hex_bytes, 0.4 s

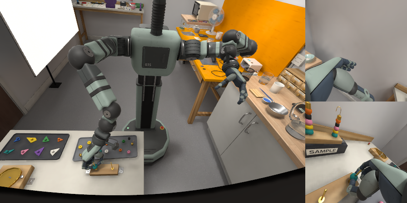R -191 641 253, 16 95 -27, -87 1 -50, 8, tips 15 24 90, 15 53 92, 5 37 57, -9 35 50. L 328 331 427, -57 52 -64, -78 -8 63, 81, tips 13 10 103, 18 -89 104, 3 -89 105, -11 -90 102. Base. Camera 682, 6 68 73, 100 -9 0

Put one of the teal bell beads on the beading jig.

7AD8028F8800800800EF0800800800800800800800800800800800800800800800800800800000800800800800800800800800800800800800800800800
